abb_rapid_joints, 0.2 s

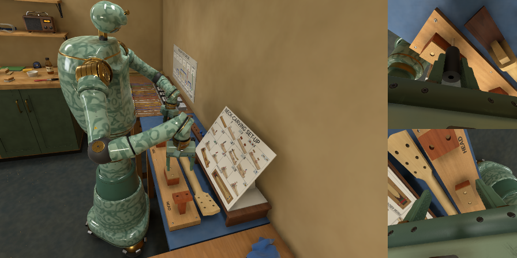R joints 16 54 -8 107 109 -136 -19, 379 -425 1058, 0 0 -100, -100 1 0, 84. L joints 52 23 -77 105 99 -107 -27, 324 33 987, -16 -15 -98, 68 -73 0, 28. Torso joints 489. Base. Camera 318 -1103 1656, 13 85 -51, 99 -11 8
T_ROB_R: MoveAbsJ [16.1,54.0,-7.9,106.8,108.9,-136.2,-19.5], vmax, fine, tool0;
T_ROB_R: g_MoveTo 84.3;
T_ROB_L: MoveAbsJ [52.3,23.2,-77.5,105.0,98.9,-107.1,-26.5], vmax, fine, tool0;
T_ROB_L: g_MoveTo 27.5;
Set_torso [489.3];
Set_base [0.0,0.0,0.0];

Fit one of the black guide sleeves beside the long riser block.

T_ROB_R: MoveAbsJ [16.1,54.1,-7.9,106.9,109.0,-136.2,-19.4], vmax, fine, tool0;
T_ROB_L: MoveAbsJ [49.0,22.5,-77.5,102.1,94.3,-104.6,-30.1], vmax, fine, tool0;
T_ROB_L: g_MoveTo 18.7;
Set_base [0.1,0.1,0.0];
